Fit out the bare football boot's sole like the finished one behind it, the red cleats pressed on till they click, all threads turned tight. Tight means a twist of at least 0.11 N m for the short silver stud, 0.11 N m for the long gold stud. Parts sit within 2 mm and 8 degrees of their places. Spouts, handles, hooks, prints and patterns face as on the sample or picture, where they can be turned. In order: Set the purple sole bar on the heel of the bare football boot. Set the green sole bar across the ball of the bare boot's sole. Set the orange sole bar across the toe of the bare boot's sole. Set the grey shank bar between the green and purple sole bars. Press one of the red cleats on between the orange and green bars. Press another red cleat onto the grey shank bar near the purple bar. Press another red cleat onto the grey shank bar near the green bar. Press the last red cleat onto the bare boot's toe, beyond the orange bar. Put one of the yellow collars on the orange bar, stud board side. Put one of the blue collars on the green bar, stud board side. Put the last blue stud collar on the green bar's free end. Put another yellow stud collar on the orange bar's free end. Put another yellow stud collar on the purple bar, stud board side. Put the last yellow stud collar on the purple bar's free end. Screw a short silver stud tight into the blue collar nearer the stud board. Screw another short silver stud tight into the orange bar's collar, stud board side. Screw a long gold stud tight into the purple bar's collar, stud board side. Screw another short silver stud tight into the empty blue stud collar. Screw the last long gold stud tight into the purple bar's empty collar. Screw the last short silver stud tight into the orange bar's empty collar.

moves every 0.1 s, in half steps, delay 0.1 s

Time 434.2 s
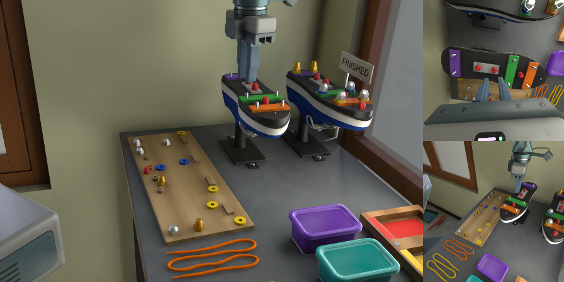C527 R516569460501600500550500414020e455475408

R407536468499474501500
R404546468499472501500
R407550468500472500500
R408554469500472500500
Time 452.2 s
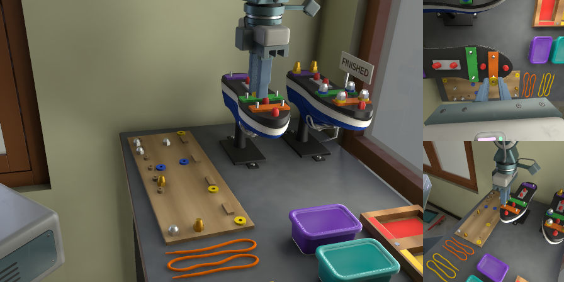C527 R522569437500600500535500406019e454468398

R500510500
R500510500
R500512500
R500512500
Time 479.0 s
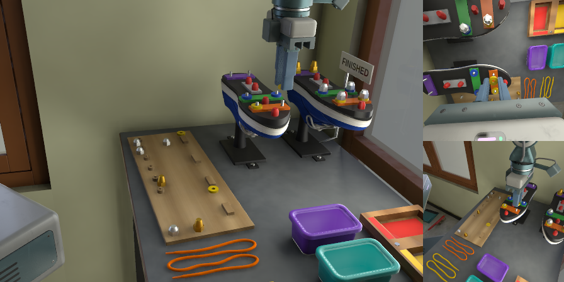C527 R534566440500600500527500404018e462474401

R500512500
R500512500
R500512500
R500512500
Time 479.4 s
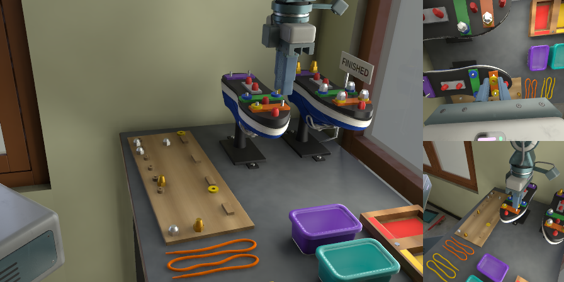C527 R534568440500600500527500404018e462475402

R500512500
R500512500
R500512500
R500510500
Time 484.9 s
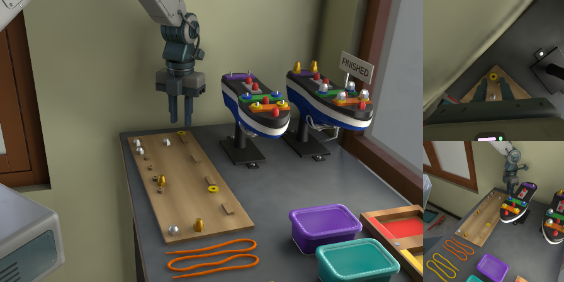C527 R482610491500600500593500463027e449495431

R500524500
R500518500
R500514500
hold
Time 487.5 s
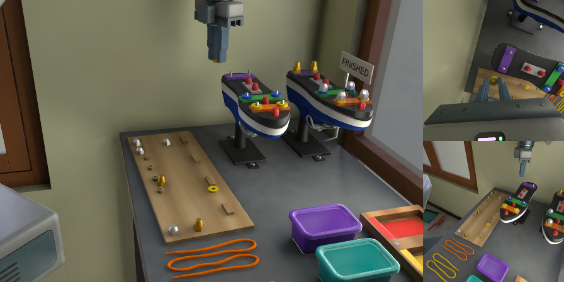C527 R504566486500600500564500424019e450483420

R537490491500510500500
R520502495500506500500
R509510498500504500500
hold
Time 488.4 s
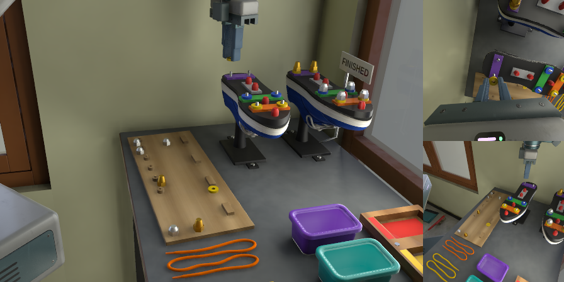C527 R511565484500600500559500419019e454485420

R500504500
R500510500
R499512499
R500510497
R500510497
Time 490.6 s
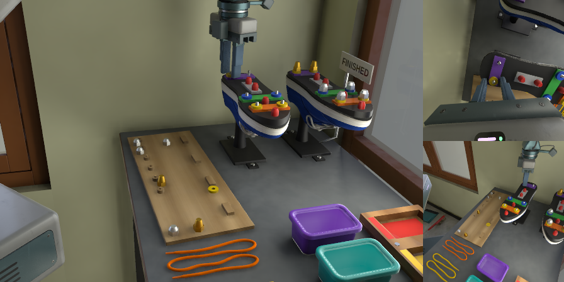C527 R511574484500600500559500419028e455488421

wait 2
R500490500
R499480499
R496472493500498500500
R492474483500496500500
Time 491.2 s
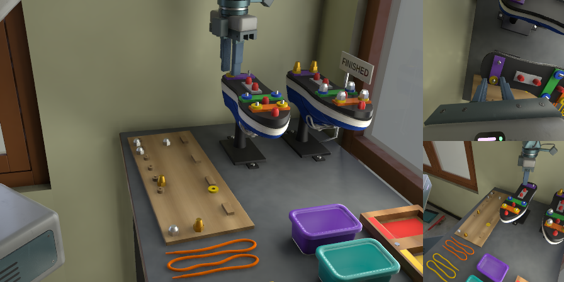C527 R511572484500600500559500419027e455487421

R485486462500492500500
R479500441500488500500
R472514423500486500500
R468526413500484500500
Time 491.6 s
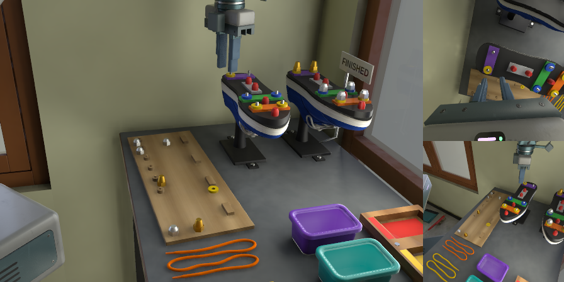C527 R508570476500600500563500422027e452479415

R468534410500482500500
R471538411500482500500
R474544411499482501500
R475548412499482501500
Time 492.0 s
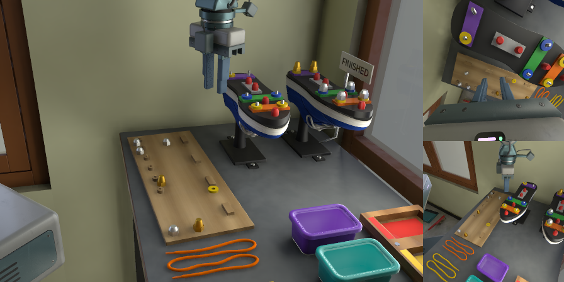C527 R502576457500600501573500431027e449469405

R479554414500482500500
R483558416499484499500
R492562422497484500500
R498564432499484501500
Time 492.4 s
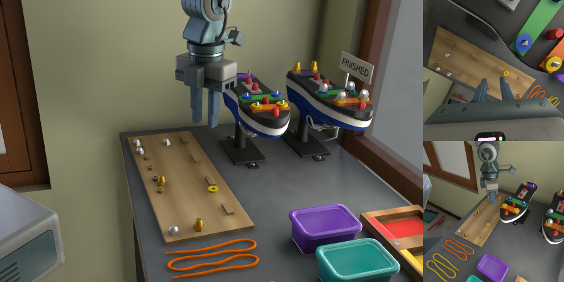C527 R497588438500600501581500441027e450465398

R507562448500486500500
R515558463500488500500
R520548480500490500500
R522536491500492500500
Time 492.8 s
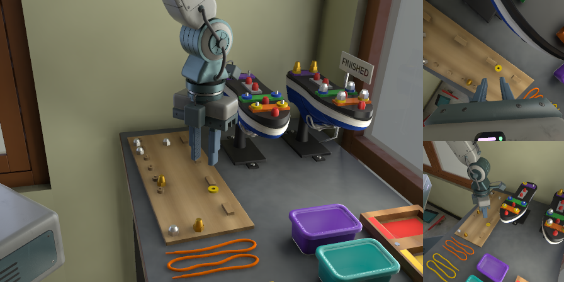C527 R498601427500600500587500450027e458469397

R519522497500494500500
R511514501
hold
R501502501
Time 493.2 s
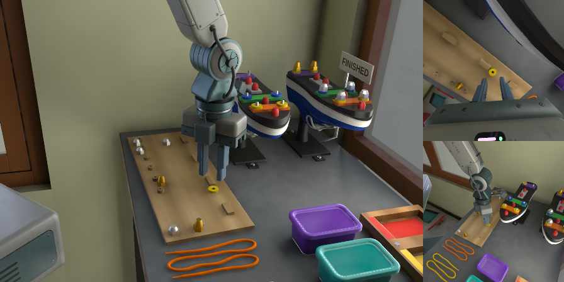C527 R502607426500600500589500454027e463473398

hold
hold
hold
R499506501499498499500
R497514503
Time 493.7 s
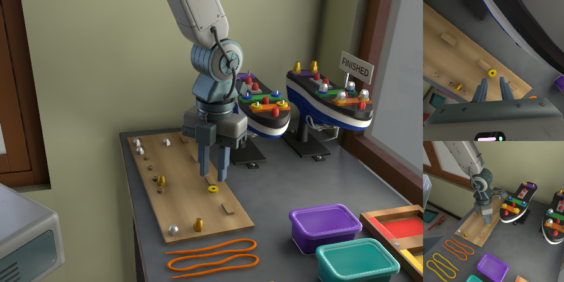C527 R502607426500600500589500454027e463474398

R497522503
R500526500
R500526500
R500524500
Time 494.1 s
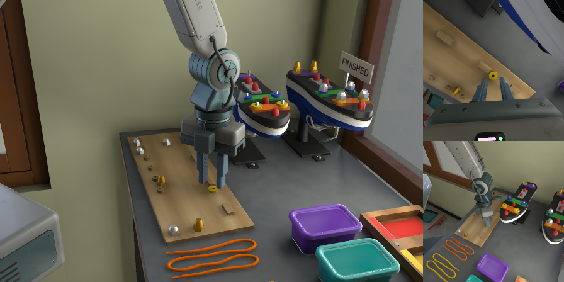C527 R502612426500600500589500455027e465476400

R501518501
R500512500
R500506500
hold
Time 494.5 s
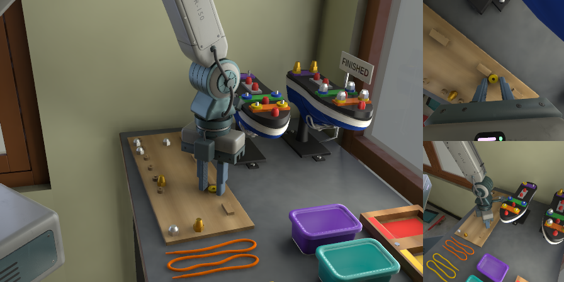C527 R502616426500600500589500455027e467479402

hold
R500500500500500500473
hold
hold
hold
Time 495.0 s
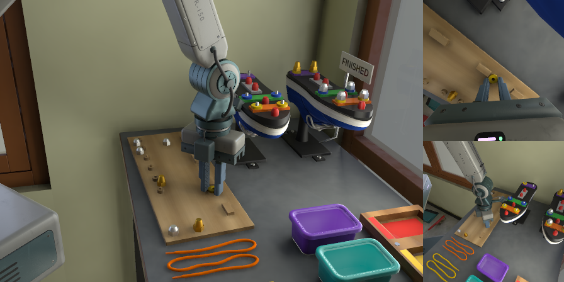C527 R502616426500600500589500455018e467479402

hold
hold
R500490500
R499476499
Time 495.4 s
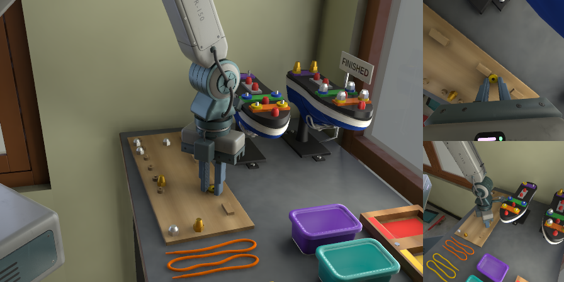C527 R502616426500600500589500455018e467479402

R492462500500502500500
R484450501500506500500
R480430510500510500500
R479414522500514500500
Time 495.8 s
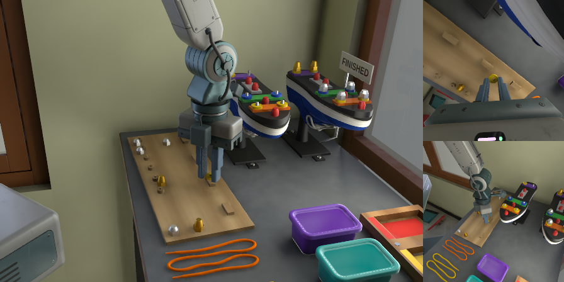C527 R500606426501600500588499452018e462474399

R489408539500516500500
R501410558500516500500
R515418570499518501500
R523428579500518503500
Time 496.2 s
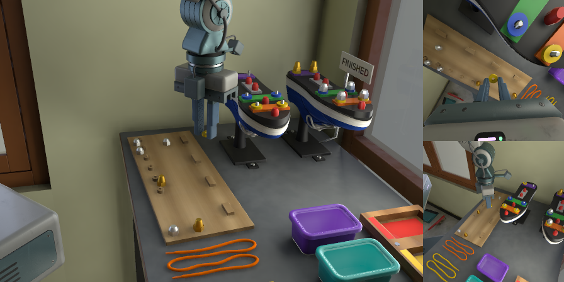C527 R498587436501600500582499442018e451465397

R529436584501516501500
R535442587501516499500
R539450589500516500500
R542456592500516500500
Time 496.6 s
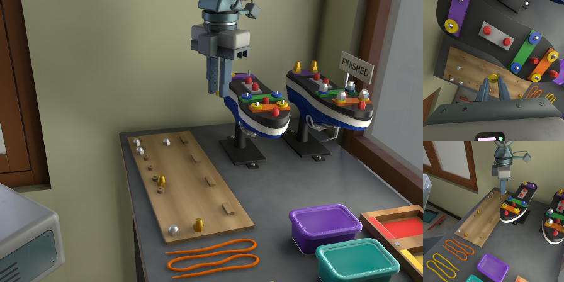C527 R505573455500600500574500432018e449467402

R545462592501516499500
R545466589501516499500
R542474580500514500500
R540482572500512500500
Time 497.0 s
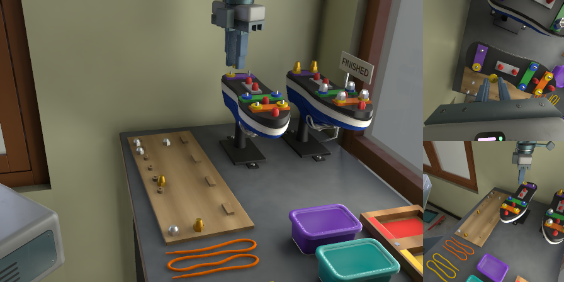C527 R514565474500600499565499424018e454478413

R531492558501510499500
R523500544501508499500
R514506525
R507510510501502499500
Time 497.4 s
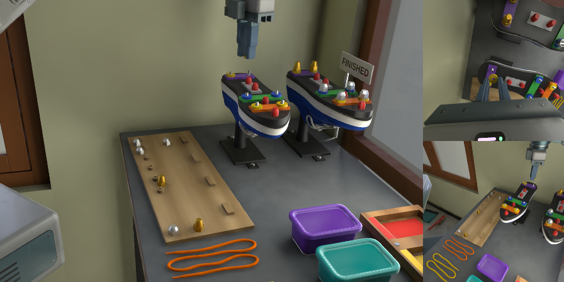C527 R520564485500600499560499420018e460492421

hold
R500502500
R500500500
hold
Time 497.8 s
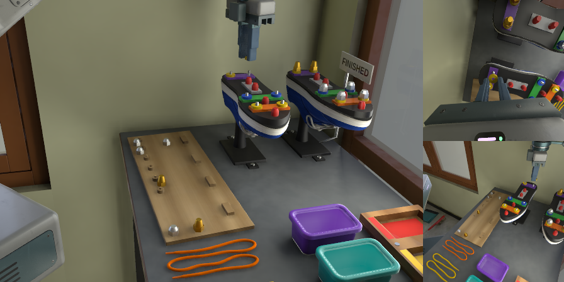C527 R520566486501600500559499419018e461493422

hold
R500502500
R503508500
R501512499
R500512500
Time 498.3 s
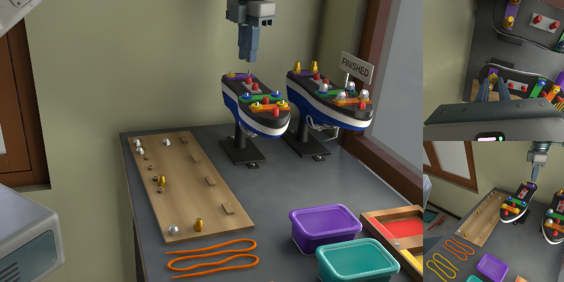C527 R520567486501600500559499419018e461494422

R500510500
R501510501
R501512501
R500512500
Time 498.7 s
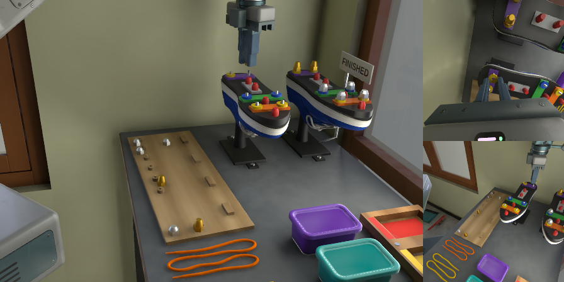C527 R520569486501600500559499419018e461494422

R500512500
R500510500
R500512500
R500512500
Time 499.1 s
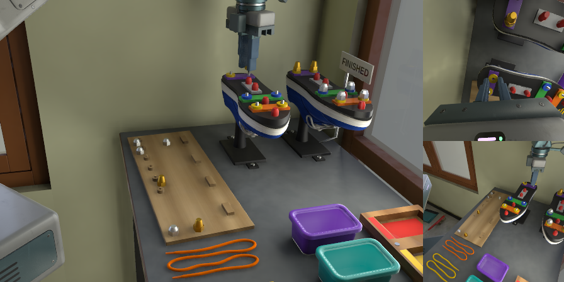C527 R520571486501600500559499419018e461495422

R500512500
R500512500
R500512500
R500508500
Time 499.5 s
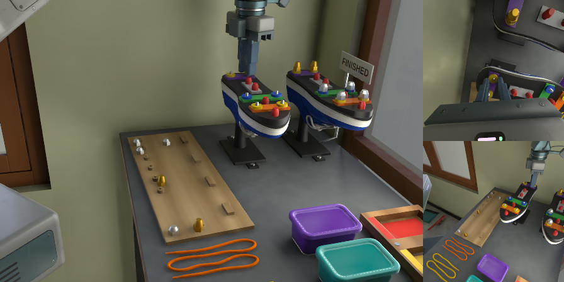C527 R520574486501600500559499419018e462496423

hold
hold
R500500500500500500510
R500498500500500500509
hold
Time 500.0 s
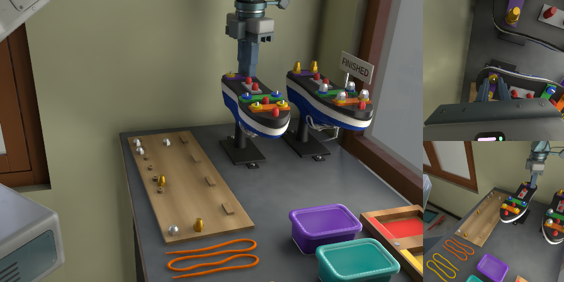C527 R520575486501600500559499419028e462496423

hold
hold
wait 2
R500490500
R499480499
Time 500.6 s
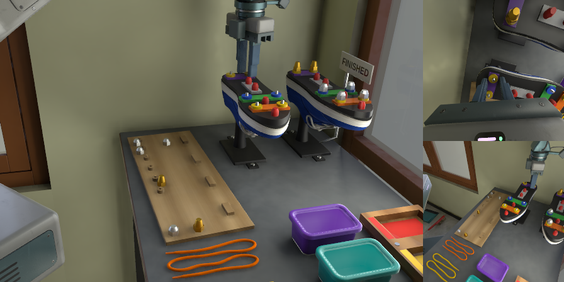C527 R520574486501600500559499419027e462496423

R493466498
R483462496500498500500
R461472492
R438490488500496500496
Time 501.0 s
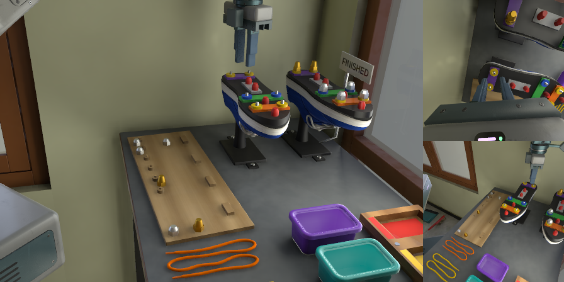C527 R518567486501600500560499420027e460493422

R420514486500494503500
R410534484500494503500
R410548484500496500500
R413556484500496500500e452472500
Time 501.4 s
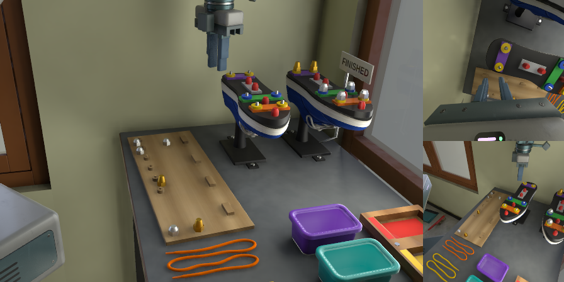C527 R501572482500600500563500422023e451481418

R420564486500494500500
R427570488500494500500
R436574488500494500500
R442576490499496501500
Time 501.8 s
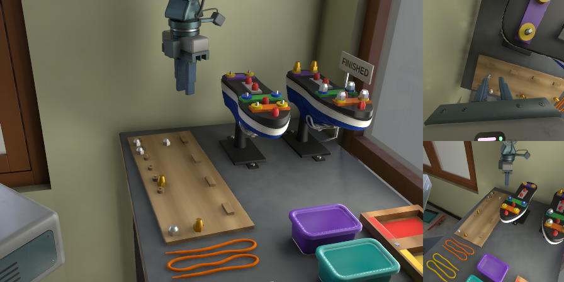C527 R484586479500600500566500425023e442477419

R455572492499496501500
R471566494501496501500
R483554496501496501500
R490544498
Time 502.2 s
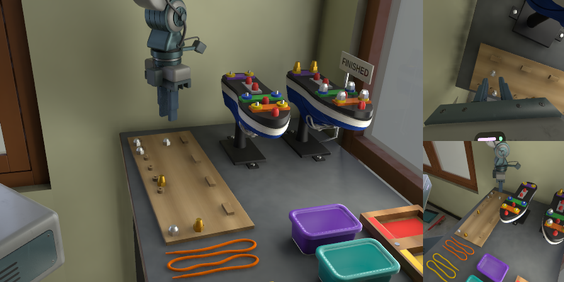C527 R475601477500600500568500427023e440480423

R494530500
R497518500
R500508500
hold
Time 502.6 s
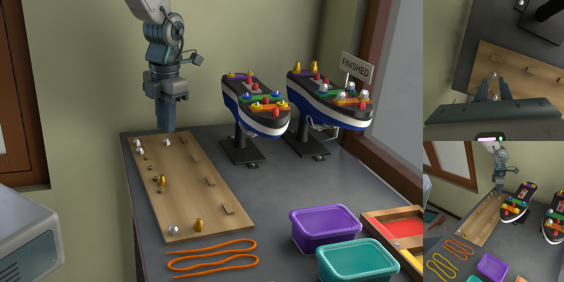C527 R474607477499600500568500427023e441484425

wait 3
R500506497500498500500
R500514497
R500522497500498497500
R500526500
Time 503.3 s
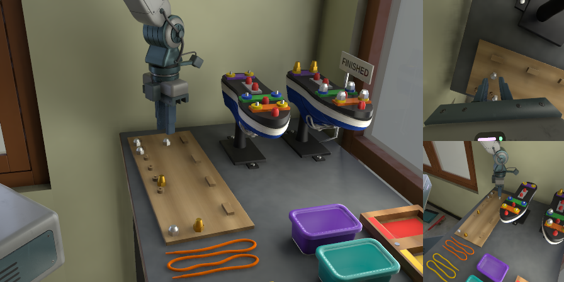C527 R474608476499600500569500428023e442485426

R500528500500500500500
R500526500
R500518500
R500512500
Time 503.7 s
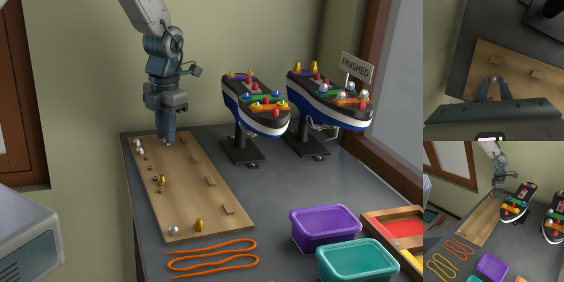C527 R474614476500600500569500428023e443488428

hold
hold
R500500500500500500477
hold
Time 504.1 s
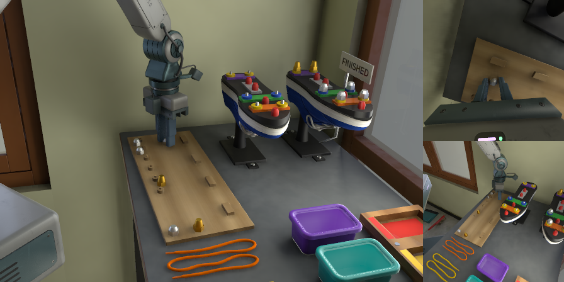C527 R474615476500600500569500428023e443489429

hold
hold
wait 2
R500490500
R501480499500498500500
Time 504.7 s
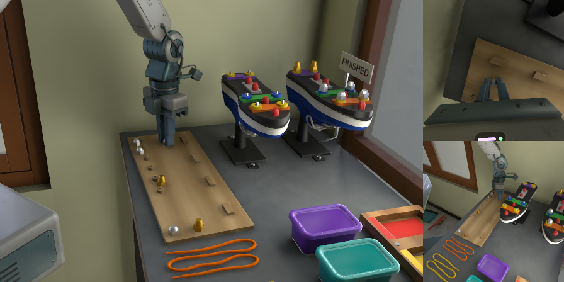C527 R474615476500600500569500428015e443489429

R504464496500492500500
R509450492500486500500
R522436486500478500500
R534430478500470500500
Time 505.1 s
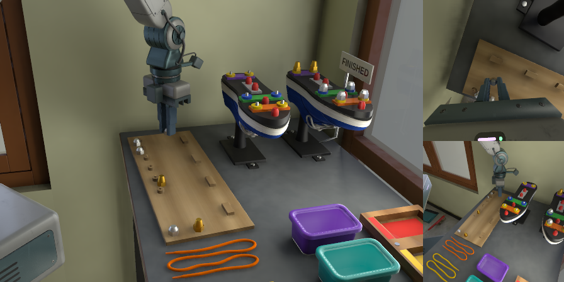C527 R476607475500600500575500433015e443484425

R544430471500466500500
R550434466499464499500
R553436466497464500500
R554438465499464501500
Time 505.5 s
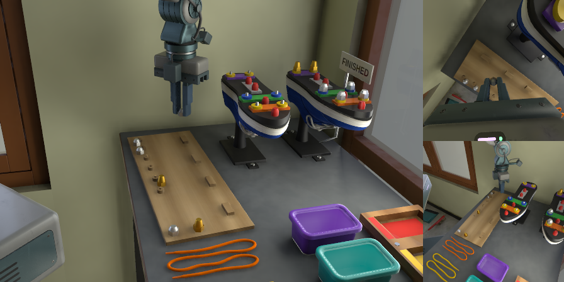C527 R485592469500600500589500455015e447476415

R556440463500464500500
R557442462500466500500
R557442462499466499500
R559444461499464499500
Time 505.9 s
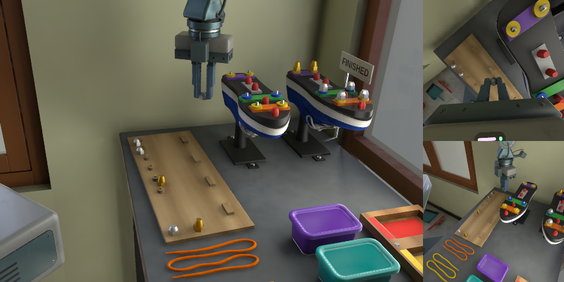C527 R498579462500600500598500480015e451471405

R557448462500464500500
R557452462500468500500
R553460466500472500500
R546468470500476500500
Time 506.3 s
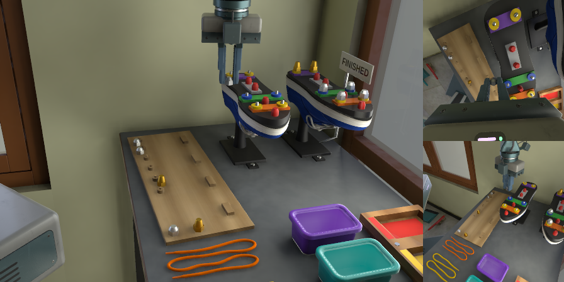C527 R510568454500600501600500505015e456468397

R535480476499480499500
R526490482497486500500
R516502491500492500500
R507510496500496500500
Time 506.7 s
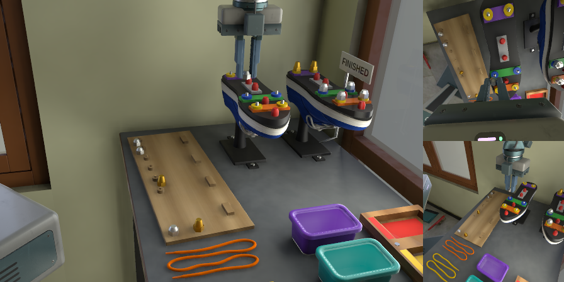C527 R518564449500600500598500518015e459468394

hold
hold
hold
hold
hold
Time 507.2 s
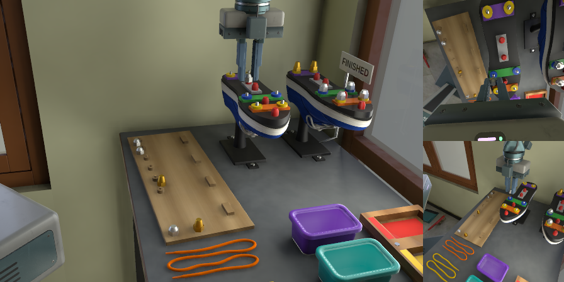C527 R518565449500600500598500519015e460469394

R500502500
R500508500
R500512500
R500512500
R500510500
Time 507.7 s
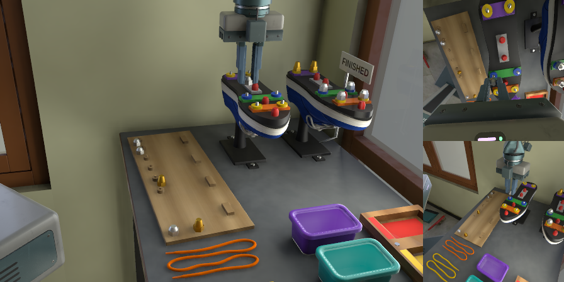C527 R518567449500600500598500519015e460469394

R500510500
R500512500
R500512500
R500512500
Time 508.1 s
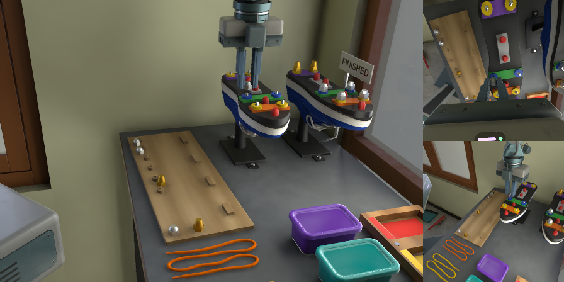C527 R518569449500600500598500519015e461470395

R500512500
R500510500
R500510500
R500508500
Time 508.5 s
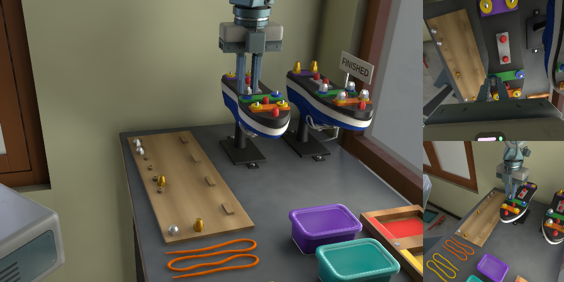C527 R518572449500600500598500519015e461471395

hold
hold
R500504500500532500500
R500504500501568501500
R500504500503594500500
